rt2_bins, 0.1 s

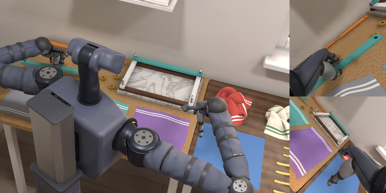R 405 -245 932, 0 0 -100, 74 67 0, 96, tips 15 -12 123, 21 106 124, 4 106 125, -13 107 122, -28 104 102. L 319 472 846, 0 0 -100, -91 -41 0, 16, tips 17 -32 124, 21 -64 125, 4 -63 125, -12 -62 122, -28 -60 109. Base. Camera -675 -733 2144, 59 42 -69, 63 -77 8

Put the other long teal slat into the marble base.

0 128 128 128 128 128 128 0 128 128 128 128 128 128 128 128 128 128 128 128 128 128 128 138 122 136 128 128 126 252 128 128 128 128 128 128 128 128 128 128 128 128 128 128 128 128 128 128
